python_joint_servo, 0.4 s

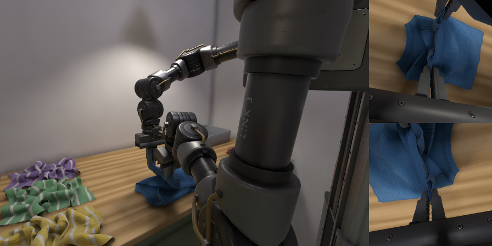R joints 78 -2 -114 74 -64 -5 9, 498 -18 90, 0 1 -100, 37 93 1, 6. L joints 0 6 -42 117 2 -88 20, 385 27 93, 35 -23 -91, -37 -92 9, 4. Torso joints 885. Base. Camera 62 497 391, 48 -85 -21, -87 -49 2
right.servo_j([1.363, -0.031, -1.992, 1.288, -1.110, -0.082, 0.151])
right.gripper.move(0.006)
left.servo_j([-0.001, 0.097, -0.730, 2.035, 0.035, -1.544, 0.346])
left.gripper.move(0.004)
torso.move(0.885)
base.move(0.000, 0.000, 0.000)

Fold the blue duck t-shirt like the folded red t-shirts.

right.servo_j([1.281, -0.143, -2.044, 1.039, -1.058, -0.039, 0.049])
right.gripper.move(0.007)
left.servo_j([-0.077, 0.068, -0.589, 1.943, 0.005, -1.416, 0.232])
left.gripper.move(0.007)
base.move(0.000, 0.000, 0.001)
